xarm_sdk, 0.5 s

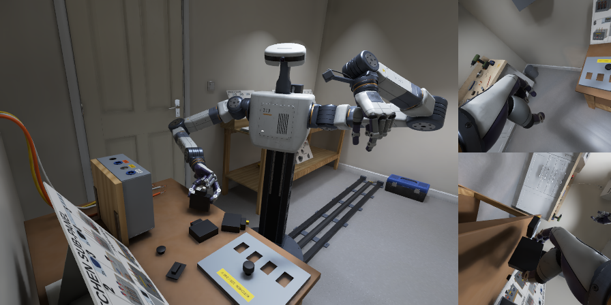R 541 -153 60, 91 16 -39, -20 98 -8, 70, tips 16 5 124, 24 90 125, 6 90 125, -10 43 56, -22 42 51. L 500 330 339, 0 0 -100, -87 -50 0, 26, tips 15 -19 125, 15 -75 125, 6 -43 74, -10 -40 66, -22 -39 59. Base. Camera 1197 251 497, -86 -39 -32, -43 90 4
right.set_servo_cartesian([541.2, -153.4, 60.0, -167.6, 66.7, -156.8])
right.set_gripper_position(617)
right.move_thumb(15.6, 5.4, 124.4)
right.move_index(23.5, 90.1, 125.2)
right.move_middle(6.2, 90.1, 125.2)
right.move_ring(-10.1, 42.5, 55.9)
right.move_little(-22.1, 42.3, 50.8)
left.set_servo_cartesian([499.7, 329.7, 339.3, -179.9, 0.0, -60.0])
left.set_gripper_position(226)
left.move_thumb(14.8, -18.6, 124.6)
left.move_index(15.2, -74.8, 125.2)
left.move_middle(6.1, -43.5, 74.1)
left.move_ring(-10.3, -39.6, 65.8)
left.move_little(-21.9, -39.3, 59.1)
base.move(0.0, 0.0, 0.0)

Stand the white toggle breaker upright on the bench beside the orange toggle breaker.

right.set_servo_cartesian([540.5, -151.8, 45.8, -179.6, 65.2, -170.7])
right.set_gripper_position(487)
right.move_thumb(16.2, 27.2, 123.0)
right.move_index(22.6, 78.5, 125.3)
right.move_middle(6.1, 78.7, 124.1)
right.move_ring(-10.5, 42.0, 56.4)
right.move_little(-21.7, 42.3, 50.7)
left.set_servo_cartesian([499.6, 329.8, 339.1, -179.9, 0.0, -59.9])
left.set_gripper_position(228)
left.move_thumb(15.0, -18.4, 124.6)
left.move_index(15.2, -74.6, 125.2)
left.move_middle(5.8, -43.8, 73.7)
left.move_ring(-10.3, -39.7, 65.9)
left.move_little(-21.6, -39.2, 59.1)
base.move(0.1, -0.1, 0.0)
